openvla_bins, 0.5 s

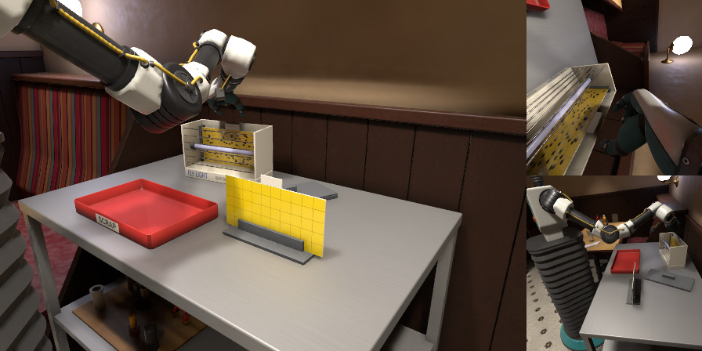R -96 -184 1081, 30 54 79, -88 -15 44, 41, tips 15 8 124, 15 85 126, 6 44 74, -10 41 66, -21 39 60. Base. Camera 367, -2 -95 -32

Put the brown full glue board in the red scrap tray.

129 153 137 128 128 128 110 128 128 128 128 128 128 128 128 128 128 128 128 128 128 128 128 128 128
